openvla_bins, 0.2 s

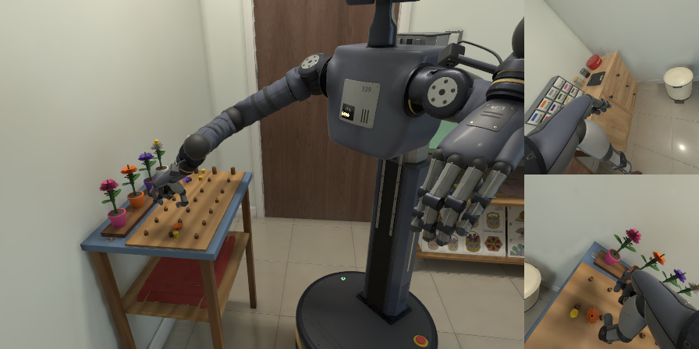R -276 97 1004, 3 90 43, -96 -9 25, 27, tips 17 18 106, 17 76 107, 6 44 74, -10 40 66, -21 39 60. L 235 44 415, 5 90 43, 85 -26 46, 96, tips 15 12 123, 21 -106 124, 4 -106 125, -13 -107 122, -28 -104 102. Base. Camera 588, -5 -90 -43

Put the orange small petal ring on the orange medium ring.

137 137 131 129 130 129 72 128 128 128 128 128 128 128 128 128 128 128 128 128 128 128 128 128 128 128 128 128 255 128 128 128 128 128 128 128 128 128 128 128 128 128 128 128 128 128 128
